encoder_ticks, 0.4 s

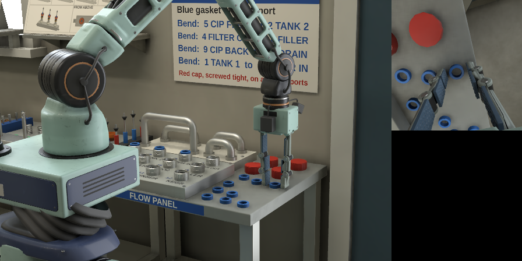R joints 24 45 1 97 -1 38 -22, 506 -205 24, 0 0 -100, 0 -100 0, 39. Torso joints 356. Base. Camera -889 -911 527, 81 54 -24, 55 -83 -2
2322,2561,2060,3157,2035,2477,1794,39,356,0,0,2048

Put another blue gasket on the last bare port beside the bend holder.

2322,2561,2060,3157,2035,2477,1794,0,356,0,0,2048
